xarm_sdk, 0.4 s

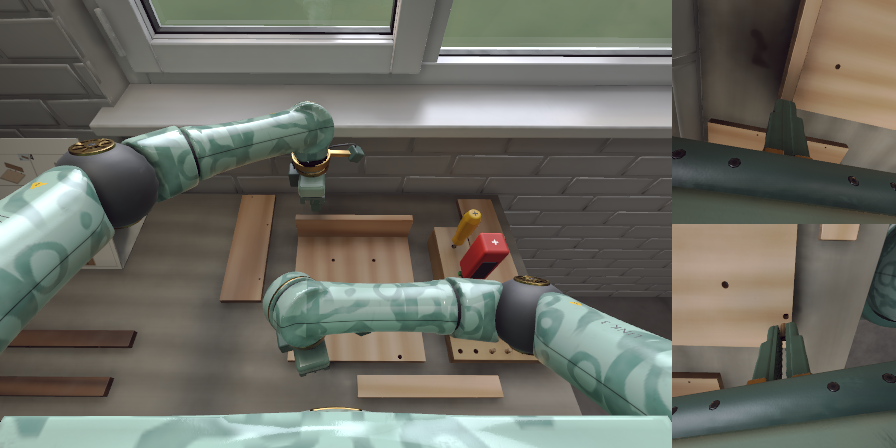R 257 45 73, 0 -1 -100, -97 -25 0, 6. L 543 45 130, 1 0 -100, -100 0 -1, 0. Base. Head 0 55. Camera 119 1 663, 57 0 -82, 0 -100 0
right.set_servo_cartesian([256.7, 45.0, 73.1, 180.0, -0.4, -75.5])
right.set_gripper_position(48)
left.set_servo_cartesian([542.7, 44.8, 129.7, -179.3, -0.2, -89.8])
left.set_gripper_position(0)
base.move(0.0, 0.0, 0.0)
head.move(0.0, 55.0)

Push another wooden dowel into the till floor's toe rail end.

right.set_servo_cartesian([256.8, 45.7, 68.6, 180.1, -0.1, -75.5])
right.set_gripper_position(0)
left.set_servo_cartesian([542.7, 44.2, 129.7, -179.3, -0.2, -89.8])
base.move(-0.1, 0.0, 0.0)
head.move(-0.1, 55.0)
